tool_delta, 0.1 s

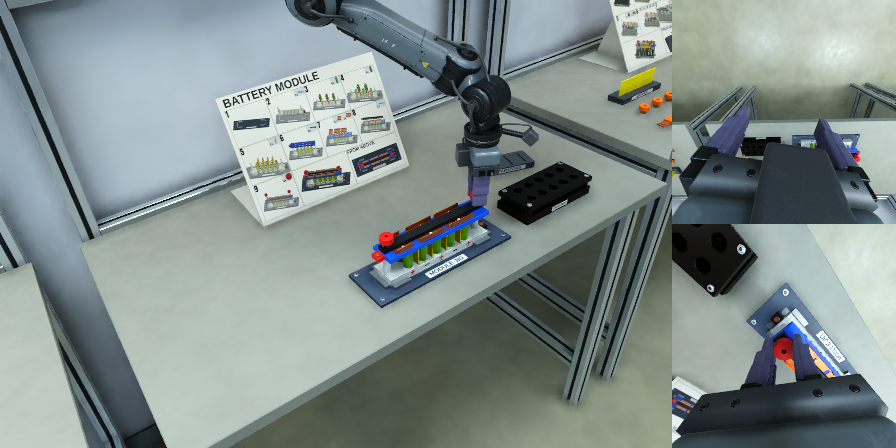R 237 640 940, 0 100 0, 4 0 -100, 26. L 498 418 695, 0 100 0, -94 0 -35, 94. Base. Camera 747, -5 59 80, 100 8 0

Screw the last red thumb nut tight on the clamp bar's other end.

R500500500500500501534 L500500500 B500500500
